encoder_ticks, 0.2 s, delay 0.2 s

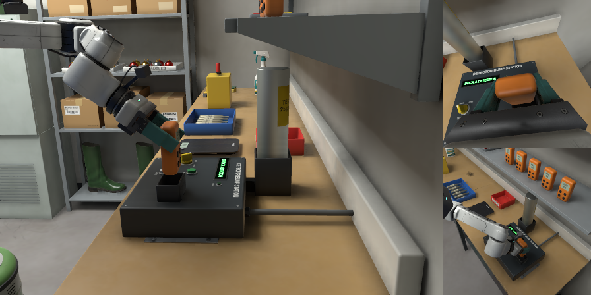R joints -94 86 96 113 -33 -68 103, 773 385 198, 56 56 -61, 71 -71 0, 68. Torso joints 498. Camera 1489 -92 434, -73 62 -29, 65 76 -3
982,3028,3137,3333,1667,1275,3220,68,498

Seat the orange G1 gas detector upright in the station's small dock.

986,3006,3124,3333,1677,1260,3234,58,498
